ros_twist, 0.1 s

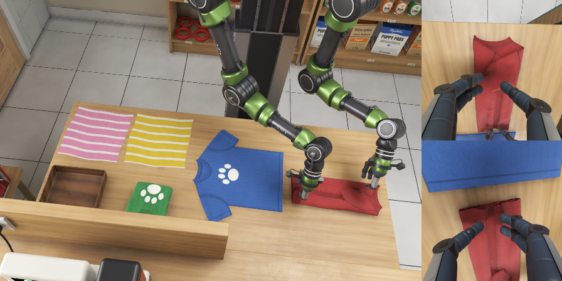R 416 180 46, -21 1 -98, -98 8 21, 27, tips 0 -23 146, 12 22 147, -12 21 146. L 399 412 104, 6 -1 -100, 99 -12 6, 28, tips 0 23 145, 12 -22 147, -12 -22 147. Base. Camera 1111 -173 1356, -56 -1 -83, -7 100 4

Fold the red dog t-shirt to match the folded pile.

right_twist: {linear: {x: -0.006, y: 0.004, z: 0.068}, angular: {x: -0.02, y: -0.13, z: 0.00}}
right_gripper: {position: 0.028}
right_thumb: {thumb_x: 0.000, thumb_y: 0.000, thumb_z: 0.000}
right_index: {index_x: 0.000, index_y: 0.000, index_z: 0.000}
right_middle: {middle_x: 0.000, middle_y: 0.000, middle_z: 0.000}
left_twist: {linear: {x: 0.015, y: 0.013, z: 0.038}, angular: {x: 0.01, y: 0.09, z: 0.00}}
left_gripper: {position: 0.029}
left_thumb: {thumb_x: 0.000, thumb_y: 0.000, thumb_z: 0.000}
left_index: {index_x: 0.000, index_y: 0.000, index_z: 0.000}
left_middle: {middle_x: 0.000, middle_y: 0.000, middle_z: 0.000}
cmd_vel: {linear: {x: 0.000, y: 0.000}, angular: {z: 0.00}}
